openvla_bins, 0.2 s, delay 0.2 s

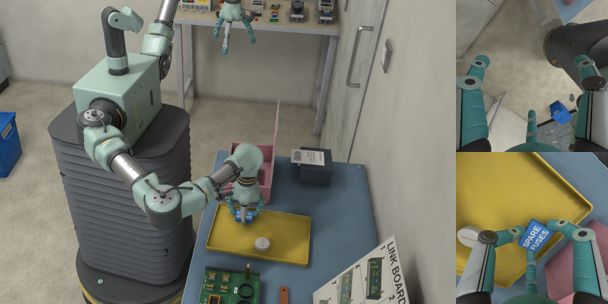R 51 200 1414, -3 78 62, 12 -61 78, 48, tips 0 -22 145, 33 17 146, -33 17 147. L 13 -404 1648, -3 79 62, -28 59 -76, 142, tips 0 82 147, 71 -41 147, -71 -41 147. Base. Camera 1055, 3 -78 -62

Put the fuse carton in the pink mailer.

128 95 131 128 128 128 60 128 128 128 128 128 128 128 128 128 128 128 128 128 128 128 255 128 128 128 128 128 128 128 128 128 128 128 128
